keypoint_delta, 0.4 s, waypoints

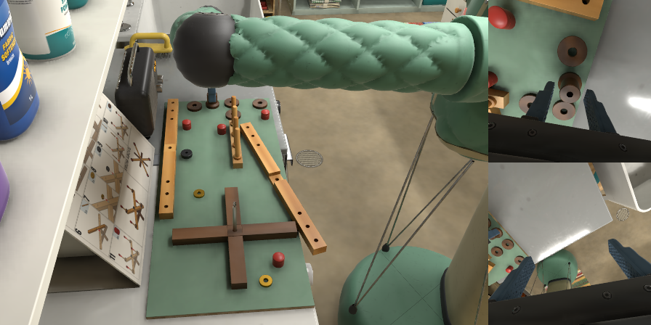R -5 499 1392, 0 100 0, 24 0 97, 110. L -87 717 1126, 0 100 0, -8 0 100, 45. Camera 769, 0 66 75, 100 -1 0

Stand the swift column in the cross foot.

R501500500499501500499500500 L500504500503499462497500541
